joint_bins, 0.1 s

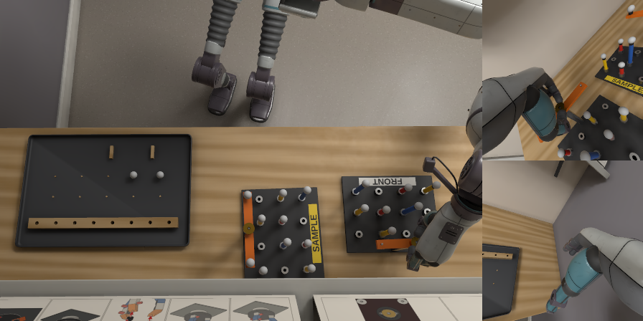R joints 118 64 -41 100 -113 103 -146, 734 -474 316, 0 0 -100, 98 -20 0, 119, tips 21 -14 152, 30 130 154, 6 130 155. L joints 141 91 -90 105 87 -70 10, 657 588 150, -2 1 -100, -100 8 2, 7, tips 24 -38 132, 27 -78 134, 9 -54 88. Torso joints 291. Camera 854 236 1154, -26 -7 -96, -29 96 0

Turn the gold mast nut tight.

128 128 128 128 128 128 128 255 128 128 128 128 128 128 128 128 128 125 124 130 117 150 125 88 0 128 128 128 128 129 128 128 128 128 128
